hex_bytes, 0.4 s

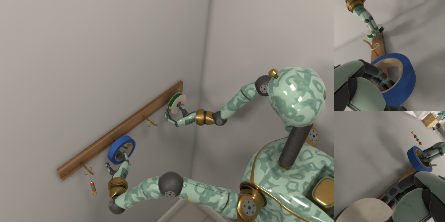R 16 1007 896, -68 -1 73, -71 23 -66, 40, tips 14 -3 105, 18 50 105, 4 50 105. L -191 1034 681, -63 29 72, -68 25 -69, 34, tips 13 -16 105, 18 -62 105, 4 -63 105. Camera 2167, 0 75 66, 100 0 0

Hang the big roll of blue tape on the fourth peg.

80580280A800800800D247F88818018007807CF8067807C1801800807800800800950800800800800800800800800800
